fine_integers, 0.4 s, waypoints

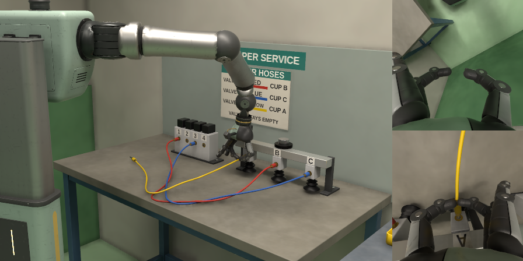R 446 -562 72, 4 10 -99, 41 90 11, 0, tips 0 -11 130, 23 83 143, 0 7 132, -23 77 146. L 382 400 232, 10 -9 -99, -40 91 -12, 21, tips 0 20 129, 23 -101 130, 0 -19 131, -23 -103 129. Base. Camera -1256 -940 645, 92 30 -25, 31 -95 0
44645,-56170,7201,6620,30441,1618,25,0,-1075,12973,2303,8348,14340,0,720,13225,-2303,7737,14561,38160,40021,23248,-6327,29956,-1582,2104,0,2002,12865,2303,-10144,13030,0,-1871,13055,-2303,-10259,12904,0,0,0

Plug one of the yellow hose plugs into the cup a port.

46551,-56952,7455,6591,30317,1595,0,0,717,11607,2303,8802,14049,0,-2136,10680,-2303,7686,14559,38179,40091,23208,-6332,29969,-1573,2141,0,2032,12875,2303,-10289,12933,0,-1834,13103,-2303,-10248,12937,-6,8,-3
